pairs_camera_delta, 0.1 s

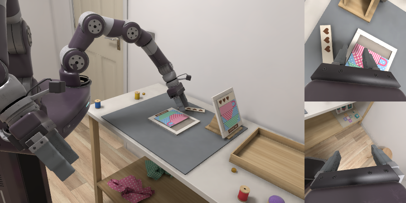R -171 127 489, 62 77 16, 23 1 -97, 94. L 165 28 1250, 44 89 14, -47 36 -81, 47. Base. Camera 1432, 5 -90 -44

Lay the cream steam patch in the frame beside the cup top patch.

R: position x=+0 y=+0 z=+0 | L: position x=+32 y=-14 z=+43 rotation rx=+1.0 ry=-6.6 rz=-3.4 | base forward=+0 left=+0 turn_left=+0.0
